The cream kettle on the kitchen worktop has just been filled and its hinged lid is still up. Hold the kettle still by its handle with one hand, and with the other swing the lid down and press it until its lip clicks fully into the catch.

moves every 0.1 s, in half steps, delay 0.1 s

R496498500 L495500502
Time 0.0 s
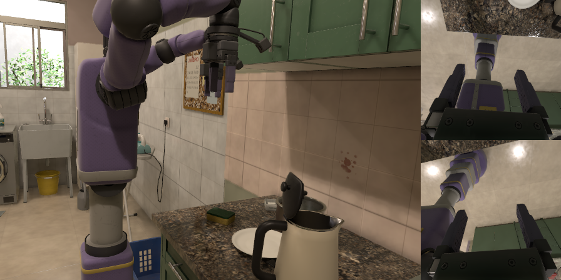C508 R507502423500600500541500409068e468471386 L503506502500600500542500409068e459469536

R495502502 L495502502
R495510502e509518500 L497510501e511524501
R497520501e513534500 L497520501e514544502
R497528501e513542500 L496530500e514554502
R497538501e512548499 L495538502e513556502
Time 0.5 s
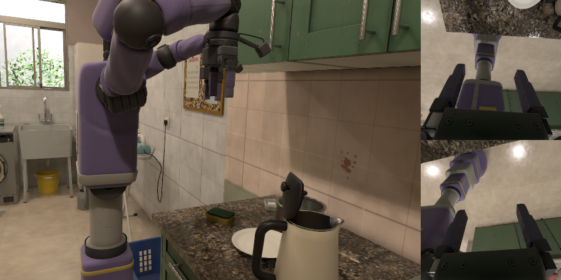C508 R507505423500600500541500409068e470475385 L503510502500600500542500409068e460474536

R496546500e512554497 L495546502e512562503
R493548501e511554496 L495548502e512562503
R495542502e509546500 L497542501e511554501
R496538500e508542502 L495538502e510550498
R496534500e505540503 L495536502e508548497
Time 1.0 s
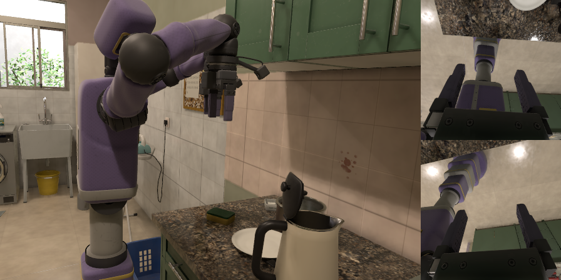C508 R507518423500600500541500409068e472489384 L503522502500600500542500409068e463489538

R495536502e505542503 L496538500e508548497
R495540502e508544502 L497540501e508550497
R497540501e506542501 L496540503e508548497
R497540501e506542501 L496540500e507550499
R496538500e506542501 L496538500e508548497
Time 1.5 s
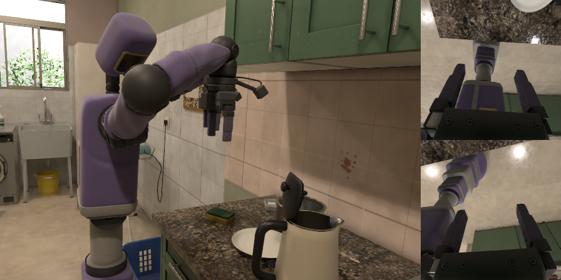C508 R507529423500600500541500409068e473502384 L503533502500600500542500409068e464502538

R496536500e505540503 L495536502e508546497
R495538502e505542503 L495538502e507548499
R495540502e506544501 L497540501e508550497
R496536500e505542503 L497538501e508546497
R496538500e505542503 L496540500e508550497
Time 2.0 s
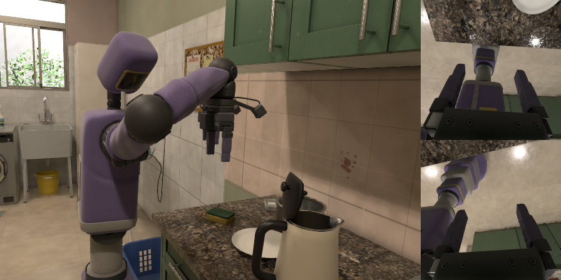C508 R507540423500600500541500409068e475514384 L503544502500600500542500409068e466516539

R496542500e508546502 L496542500e510552498
R496538500e508542502 L495538502e507548499
R497534501e505538503 L495536502e507544499
R495536502e505540503 L497536501e508546497
R495538502e507542503 L497536501e511550496
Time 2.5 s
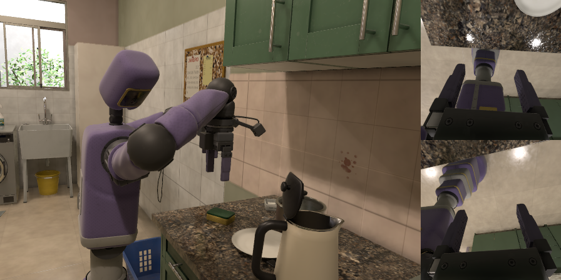C508 R507550423500600500541500409068e476526384 L503555502500600500542500409068e467529539

R496534500e505540503 L496534500e509548495
R496524500e503532504 L496526500e507540494
R496514500e503518504 L495514502e504524495
Re504508502
hold
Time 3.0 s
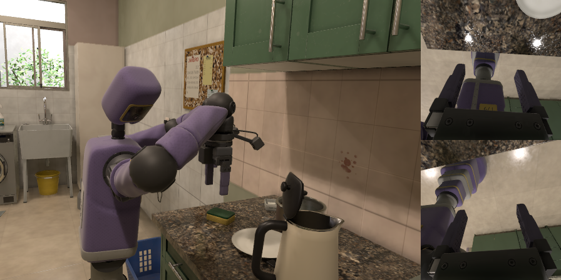C508 R507557423500600500541500409068e476536384 L503562502500600500542500409068e469539539

hold
hold
R505492504500502496478 L503512479497506492484e503498495
R514484509501504489500e491472509 L510522456495514482500e503496493
R522478510501504485500e487462514 L517532435494522471500e504492491
R528472511500506480500e490462515 L524540421491526463500e510504485
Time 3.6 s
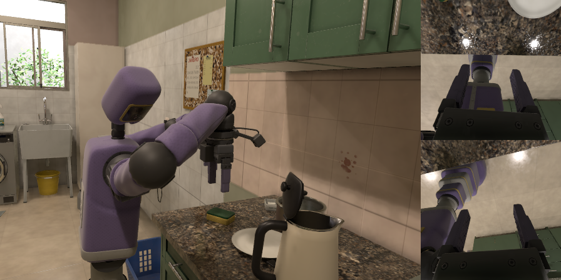C508 R509556424503600500540498408053e476534385 L504564497506600498537496407052e469539538

R532472511500508478500 L528544414488532459500e518522480
R536472513500508476500 L529544410488534455500e524542478
R536474513500508476500 L528540409487534454500e523542475
R533476509500508476500 L526536413487536454500e518542480
R531478508501508474500 L523532418489536453500e517542479
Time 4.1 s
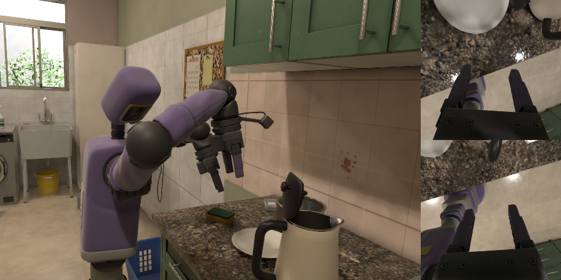C508 R519548427523597499532491406046e474525389 L513576474540590483505479402052e473544533

R530482507501508474500e504496506 L523528423489536453500e514542480
R530488507503508475500e503498504 L523524429487536454500e510544485
R528490507502508477500 L520520434487536454500
R526494506500508476500 L518518440487536452500
R524498505500508476500 L518514444489536453500
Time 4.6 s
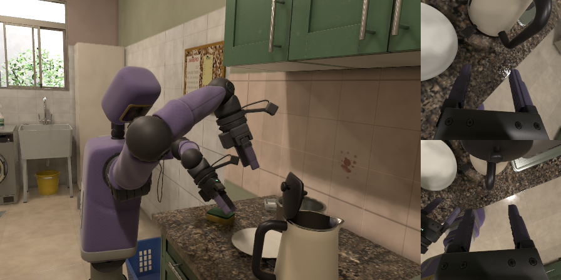C508 R528544429545589497522486403046e473523390 L520584453564564457463476410052e477556528

R523500502501508474500 L516510448489534453500
R521502501500508476500 L515506454488534455500
R519504502501508479500 L511504463488532459500
R515506501500508480500 L508502473491528463500
R509506500501504485500 L504500482494520471500
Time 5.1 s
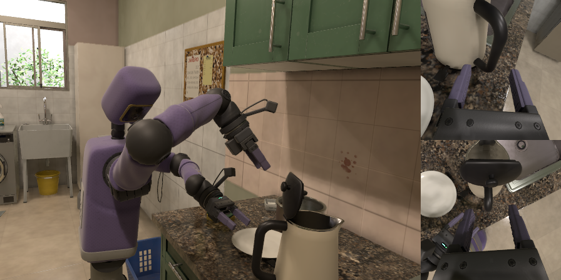C508 R536545429563577493511483402046e474525389 L526587440566530431430491429052e476570525

R504504500500502491500 L501500489495514482500
R500500500500502496500 L499500497498508490500
L497498501
hold
hold
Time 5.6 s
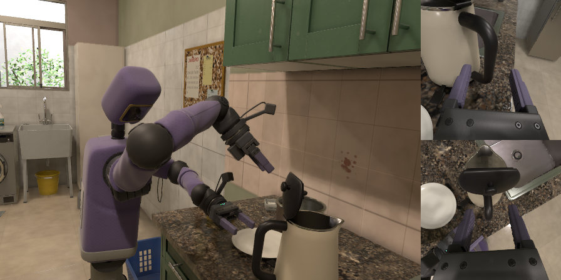C508 R538546429569572492507482402046e474527388 L527587437561518423422500438052e475576525

hold
hold
L495498502
R493498501 L495496502
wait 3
R511512501 L510502485
R524524500 L522504468
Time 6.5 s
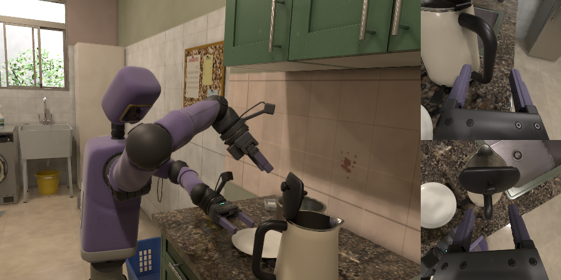C508 R537546429569572492507482402046e474527388 L527587437561518423422500438052e475575525

R532534498 L532506455
R533538496 L536508453
R529532496 L529508458
R519522498 L518504471
R506510501 L509500486
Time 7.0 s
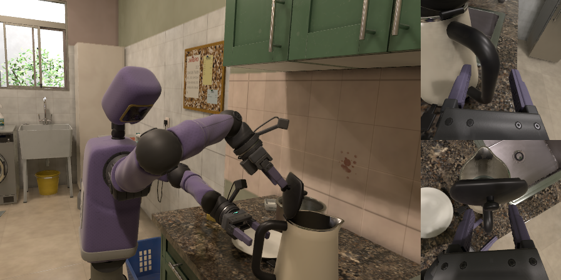C508 R546555428568572492507483402046e478529389 L536589425561518423421500438052e477575510

hold
hold
L495500502
R497498501500500500460 L496500500500500500460
R497498501500500500460 L496498500498500499460
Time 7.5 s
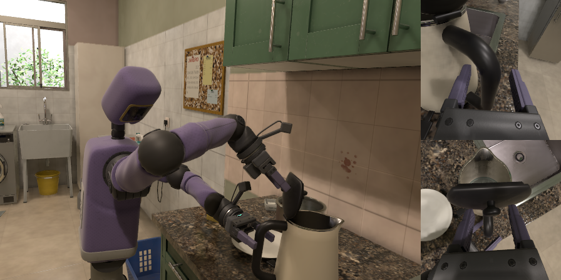C508 R548556428569572492507482402046e479530389 L538589424561518423422500438052e477574507

R496498500500500500460 L495498502498500499460
L495498502500500500466
R495498502500500500470
hold
hold
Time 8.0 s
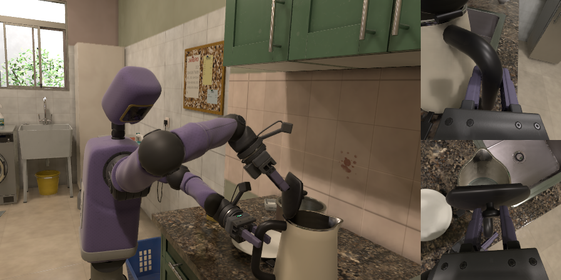C508 R548556428568572492507482402023e479530389 L538589424561517423422500438024e477575507

hold
hold
hold
R514498504502496501500
R533498505503492504500
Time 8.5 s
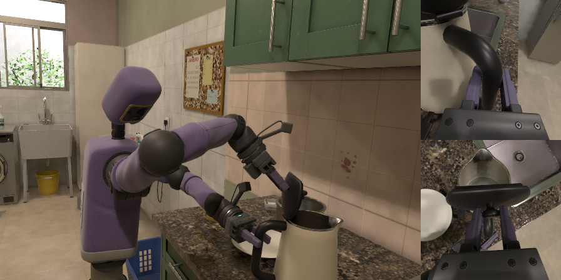C508 R548556428569572491506482402023e479529389 L538589424561517423422500438024e477575507

R551508504506488507500
R562518505509486509500
R560534504511488510500
R554544503513490510500
R537544502512494508500
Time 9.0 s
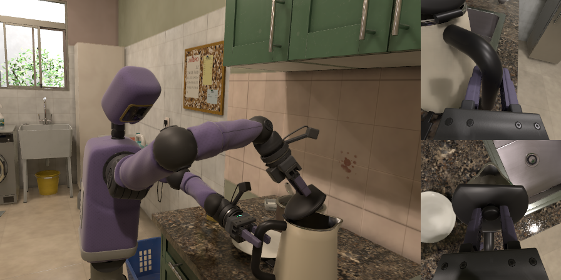C508 R562560429563578504518490402024e486529394 L538589424561517423422500438024e477575507

R521536501509498504500
R511528501507500503500
R504522500505500503500
R500518500 L495498502
R498518499
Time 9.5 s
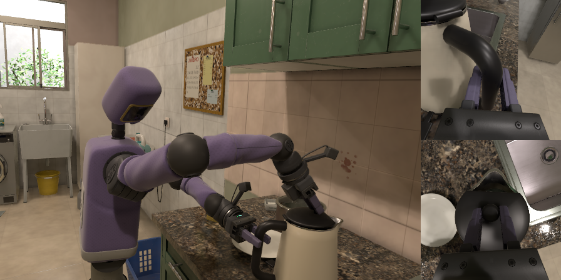C508 R569569429558581513522499402023e491532397 L538589424561517423422500438024e477575507

R498518499
hold
hold
R498524499
R498528499
